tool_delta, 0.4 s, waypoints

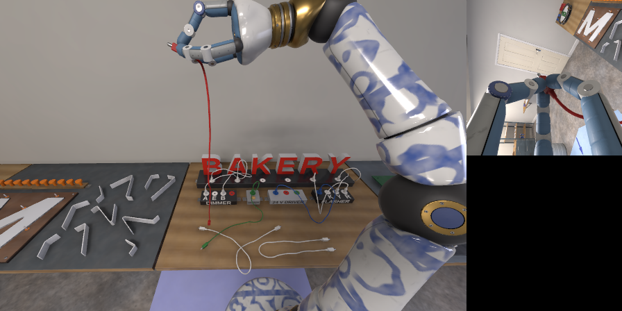R -85 2 334, -98 17 -6, 18 97 -16, 4, tips 0 -6 143, 10 5 145, -11 5 144. Base. Camera 715, 0 58 82, 100 0 0

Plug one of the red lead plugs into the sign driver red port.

R498500500500500500501t500503498i475493484m526494483 B500500500
